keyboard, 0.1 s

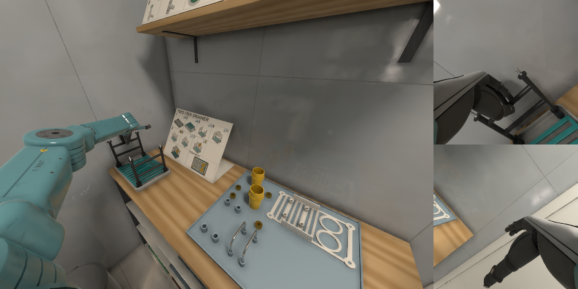R 540 276 43, 27 94 21, 51 -32 80, 96, tips 15 -12 123, 24 105 124, 6 106 125. L -484 364 682, -26 94 22, 72 34 -60, 7, tips 15 -36 124, 24 -57 125, 6 -58 125. Base. Head 34 29. Camera 508, 0 49 87, 100 0 0

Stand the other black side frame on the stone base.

L> a1 f3 s1 x7
